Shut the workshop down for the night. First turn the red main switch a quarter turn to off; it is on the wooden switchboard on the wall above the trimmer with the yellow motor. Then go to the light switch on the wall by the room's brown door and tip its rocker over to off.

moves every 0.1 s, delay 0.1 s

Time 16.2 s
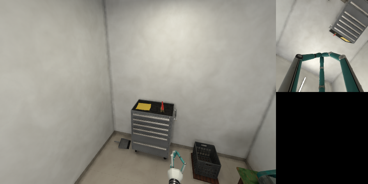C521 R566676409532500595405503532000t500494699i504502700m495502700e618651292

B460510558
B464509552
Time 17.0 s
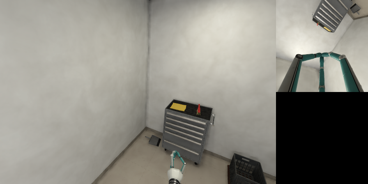C521 R566676409532500595405503532000t500493699i504502700m495502700e615651293

B499502504
Rm505496498 B501504506
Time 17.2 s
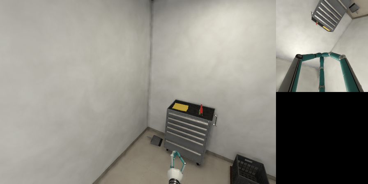C521 R565676409532500595405503532000t500493699i504502700m495502700e615651293

Ri495496498 B501510514
B502516522
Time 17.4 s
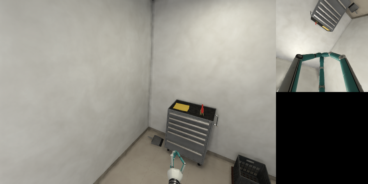C521 R564676409532500595405503532000t500493699i504502700m495502700e613651292

Rt500504498 B502522530
B503527537
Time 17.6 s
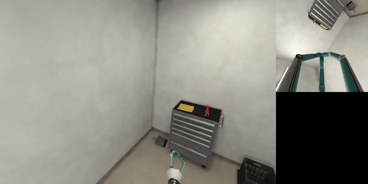C521 R563676410532500595405503532000t500493699i505502700m495502700e612651293

B503532544
B503536551
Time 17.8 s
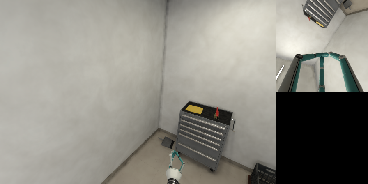C521 R562676410532500595405503532000t500493699i505502700m495502700e612651292

B503541557
B503545563
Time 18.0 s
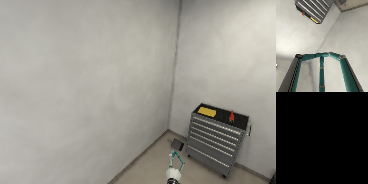C521 R562676410532500595405503532000t500493699i505502700m495502700e613650291

B503548568
B503551572
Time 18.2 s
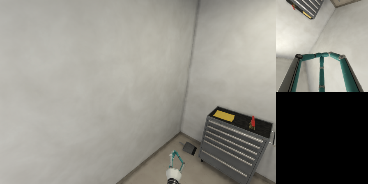C521 R562676410532500595405503532000t500493699i505502700m495502700e614650290

B503555576
Ri495497498 B503558580
